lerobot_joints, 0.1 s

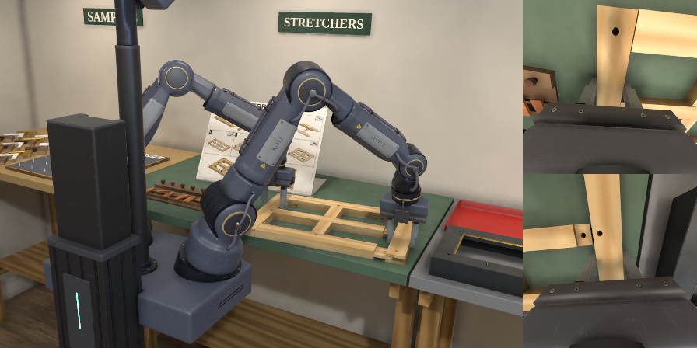R joints 35 14 -19 95 2 50 -62, 340 -546 19, 18 3 -98, 12 -99 0, 45. L joints -51 53 -3 81 -12 61 63, 386 -154 16, 0 0 -100, 12 -99 0, 45. Torso joints 453. Base. Camera -885 -812 560, 84 46 -30, 49 -87 2
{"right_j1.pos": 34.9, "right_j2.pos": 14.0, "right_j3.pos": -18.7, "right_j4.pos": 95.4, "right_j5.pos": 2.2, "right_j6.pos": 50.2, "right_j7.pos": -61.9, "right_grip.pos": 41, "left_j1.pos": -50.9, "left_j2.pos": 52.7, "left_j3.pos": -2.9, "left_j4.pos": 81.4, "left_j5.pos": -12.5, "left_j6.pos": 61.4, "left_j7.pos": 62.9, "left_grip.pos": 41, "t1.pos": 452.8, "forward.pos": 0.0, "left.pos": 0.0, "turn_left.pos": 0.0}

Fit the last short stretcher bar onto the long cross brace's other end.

{"right_j1.pos": 34.5, "right_j2.pos": 13.6, "right_j3.pos": -18.6, "right_j4.pos": 96.5, "right_j5.pos": 2.0, "right_j6.pos": 49.9, "right_j7.pos": -61.3, "right_grip.pos": 32, "left_j1.pos": -50.8, "left_j2.pos": 52.7, "left_j3.pos": -2.9, "left_j4.pos": 81.4, "left_j5.pos": -12.4, "left_j6.pos": 61.5, "left_j7.pos": 62.9, "left_grip.pos": 32, "t1.pos": 452.7, "forward.pos": 0.1, "left.pos": 0.0, "turn_left.pos": 0.0}
